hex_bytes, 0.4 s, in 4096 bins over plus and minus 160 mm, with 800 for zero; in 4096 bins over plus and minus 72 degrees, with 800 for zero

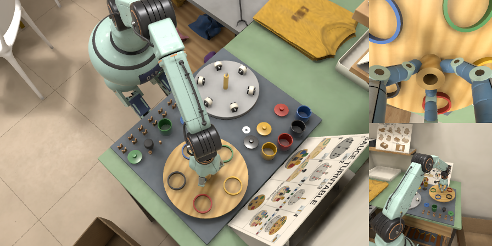R -7 1096 367, 0 100 0, 71 0 -70, 29, tips 0 -22 146, 20 12 146, -19 12 146. Base. Camera 1171, -6 89 45, 100 7 0

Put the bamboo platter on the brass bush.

A026D252280280086FE6980084D7C17A87D67938507D2792800800800
